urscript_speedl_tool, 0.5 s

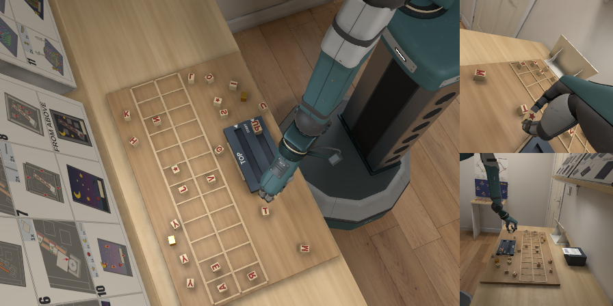R 132 1118 370, 4 100 -4, -71 0 -70, 8, tips 16 29 124, 16 61 125, 6 44 71. Base. Camera 1206, 2 92 39, 100 -2 0

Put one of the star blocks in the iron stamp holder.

speedl(in_tool([-0.194, -0.138, 0.004, -0.04, 0.05, 0.49]), a=5)
rq_move(255)
set_thumb([0.000, 0.000, 0.000])
set_index([0.000, 0.000, 0.000])
set_middle([0.000, 0.000, 0.000])
set_base([0.000, 0.000, 0.000])
